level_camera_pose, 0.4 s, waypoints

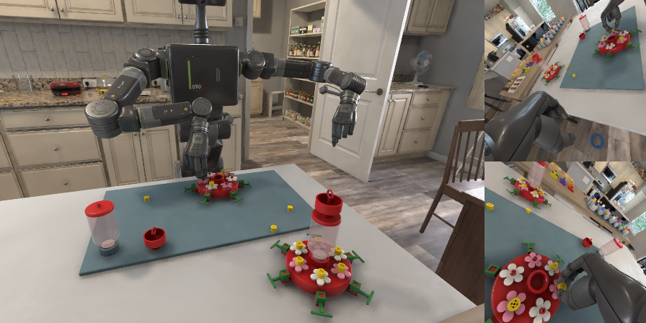R -127 385 785, 1 100 0, -2 0 -100, 7, tips 15 34 124, 24 56 126, 7 57 125, -10 41 58, -22 41 52. L 350 298 898, -1 100 0, 46 1 89, 16, tips 15 -25 125, 15 -69 125, 6 -43 74, -10 -41 65, -22 -39 60. Base. Camera 462, 1 39 92, 100 -2 0
R468596446501600500498500400007t500500500i500500500m500500500r500500500l500500500 L587574474499600500546501589016t500500500i500500500m500500500r500500500l500500500 B500500500

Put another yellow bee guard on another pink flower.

R468597446501600500498500400000t500509497i499496499m499495498 L588574474500600499547501588017t500500499i499500500l501500499 B499499500
